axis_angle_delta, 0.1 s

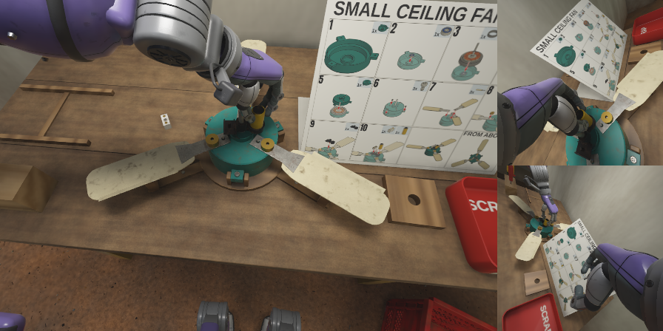R 364 -415 323, 0 -1 -100, 74 67 0, 16, tips 17 25 106, 17 69 108, 6 44 74, -10 40 66. L 450 18 137, 0 1 -100, -71 71 0, 18, tips 15 -31 124, 24 -63 125, 6 -65 125, -10 -40 64. Base. Head 6 61. Camera 159 6 469, 48 5 -88, 10 -100 0

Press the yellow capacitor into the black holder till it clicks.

right position: 0.0 0.0 0.0; gripper: 1.6; thumb: 0.0 0.0 0.0; index: 0.0 0.0 0.0; middle: 0.0 0.0 0.0; ring: 0.0 0.0 0.0
left position: 0.0 0.0 0.2; gripper: 0.2; thumb: 0.1 -1.6 -0.5; index: -0.1 0.8 -0.2; middle: -0.1 0.8 -0.3; ring: 0.0 0.0 -0.3
base: 0.0 0.0 0.0
head: 0.1 -0.1
